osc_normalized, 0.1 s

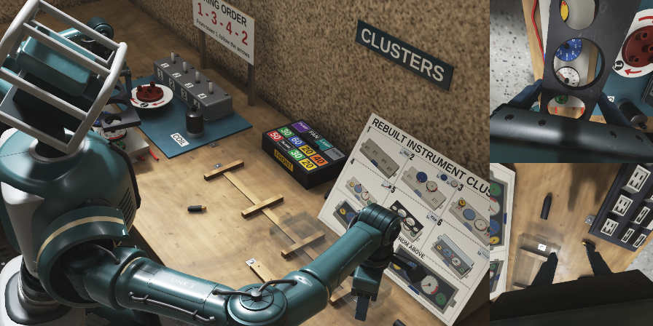R 531 -325 118, 1 1 -100, -64 -77 -1, 55. L 188 562 141, 0 -1 -100, 100 6 0, 101. Base. Camera 53 -972 1049, 27 75 -61, 94 -33 0

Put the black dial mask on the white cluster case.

[0.000, 0.000, 0.000, 0.000, 0.000, 0.000, 0.00, -0.030, 0.038, -0.104, -0.004, -0.001, 0.078, -0.61, 0.000, 0.000, 0.000]
